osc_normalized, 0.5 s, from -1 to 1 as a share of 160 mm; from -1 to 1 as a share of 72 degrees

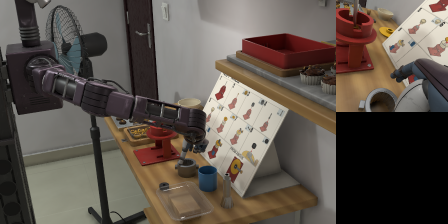R 455 -408 64, -24 24 -94, 71 71 0, 81, tips 12 -8 104, 20 86 105, 5 88 105, -9 33 56, -18 33 50. Base. Camera 51 -1515 666, 28 89 -36, 95 -32 -6

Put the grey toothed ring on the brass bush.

[0.002, 0.004, -0.146, 0.000, 0.000, 0.000, -0.02, 0.001, 0.044, 0.001, 0.000, -0.043, 0.002, 0.000, -0.060, 0.001, 0.000, 0.000, 0.000, 0.000, 0.000, 0.000, 0.000, 0.000, 0.000]
